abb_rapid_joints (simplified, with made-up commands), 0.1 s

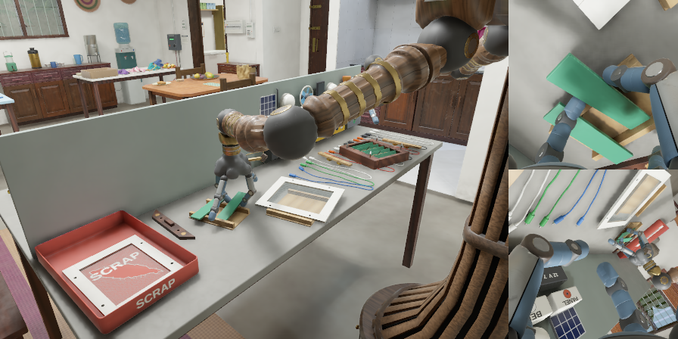R joints 64 71 -95 123 96 -57 -36, 553 -66 1021, 1 71 -71, 1 71 71, 21, tips 0 -21 179, 146 0 158, 0 20 178, -146 0 158. L joints 79 72 -103 101 71 -80 45, 586 502 834, 1 -3 -100, -94 -34 0, 38, tips 0 29 179, 145 0 158, 0 -28 179, -142 0 161. Torso joints 362. Base. Camera -245 1143 1397, 69 -61 -39, -67 -74 -3
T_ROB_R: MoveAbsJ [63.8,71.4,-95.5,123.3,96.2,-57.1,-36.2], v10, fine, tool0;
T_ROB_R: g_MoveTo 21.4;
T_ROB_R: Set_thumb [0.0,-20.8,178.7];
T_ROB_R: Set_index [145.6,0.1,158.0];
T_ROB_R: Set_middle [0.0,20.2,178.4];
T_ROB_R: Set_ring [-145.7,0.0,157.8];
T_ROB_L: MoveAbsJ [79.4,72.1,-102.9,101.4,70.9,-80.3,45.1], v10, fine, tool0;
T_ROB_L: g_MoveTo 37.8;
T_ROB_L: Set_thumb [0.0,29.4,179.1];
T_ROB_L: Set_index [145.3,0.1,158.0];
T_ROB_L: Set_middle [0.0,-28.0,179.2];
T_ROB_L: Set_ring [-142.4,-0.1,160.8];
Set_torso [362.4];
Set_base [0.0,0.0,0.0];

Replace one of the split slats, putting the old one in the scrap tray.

T_ROB_R: g_MoveTo 22.0;
T_ROB_R: Set_thumb [0.0,-20.5,178.1];
T_ROB_R: Set_index [146.0,0.1,157.8];
T_ROB_R: Set_middle [-0.1,20.5,178.5];
T_ROB_R: Set_ring [-146.3,0.0,157.8];
T_ROB_L: MoveAbsJ [79.4,72.2,-102.9,101.5,70.9,-80.3,45.1], v10, fine, tool0;
T_ROB_L: g_MoveTo 21.6;
T_ROB_L: Set_thumb [0.0,26.0,179.0];
T_ROB_L: Set_index [146.5,0.1,157.8];
T_ROB_L: Set_middle [0.0,-26.2,179.0];
T_ROB_L: Set_ring [-145.5,-0.1,157.9];
Set_base [0.0,-0.2,0.0];
